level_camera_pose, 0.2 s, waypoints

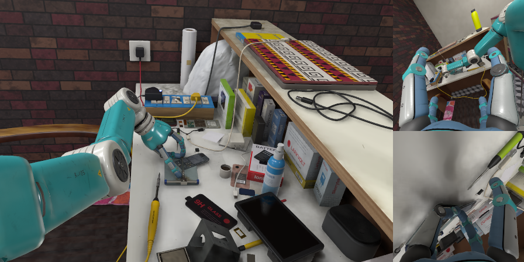R -13 509 726, 69 72 9, 72 -69 -5, 0, tips 0 -4 121, 75 0 122, 0 7 122, -82 0 119. L -567 182 392, 97 7 22, 23 -31 -92, 126, tips 0 73 123, 73 0 123, 0 -73 123, -73 0 123. Camera 528, 3 51 86, 100 -7 0
R497627432569572509572431495000t500500500i500500500m500500500r500500500 L358546348597507522523469408126t500500500i500500500m500500500r500500500

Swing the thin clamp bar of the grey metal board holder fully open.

R497633430570570516572431488000t500522481m500468470r502500501 L359546348597507522523469408126
